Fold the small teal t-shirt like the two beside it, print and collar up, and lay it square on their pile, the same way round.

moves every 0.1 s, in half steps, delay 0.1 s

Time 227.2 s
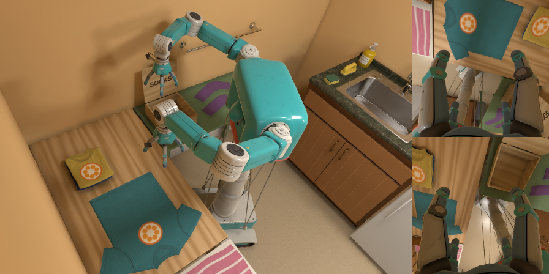C549 R484742522501600499598500518126t500427623i572500623m500572623r428500623e506697586 L502742426501600500402501482126t500573623i573500623m500427623r427500623e561684377

B507477574
B508480571
B509482568
B508484565
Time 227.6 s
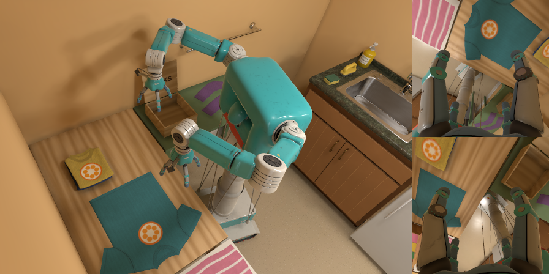C549 R480741498500600500593500538126t500427623i572500623m500572623r428500623e490697566 L518742408500600500408500462126t500573623i573500623m500427623r427500623e584684373

B508486557
B508488543
R498498504 B507490537
L498498500 B506491530
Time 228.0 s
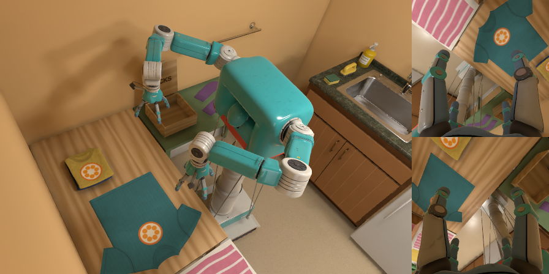C549 R480741481501600500586500551126t500427623i572500623m500572623r428500623e480697552 L530742398500600500414501449126t500573623i573500623m500427623r427500623e600684372

B505492519
hold
R502496506 L502496504500502500500
hold
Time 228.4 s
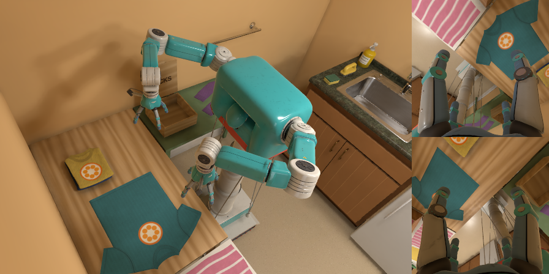C549 R480742476501600500584500555126t500427623i572500623m500572623r428500623e477697548 L534742394501600500417501445126t500573623i573500623m500427623r427500623e603684372

hold
hold
hold
hold
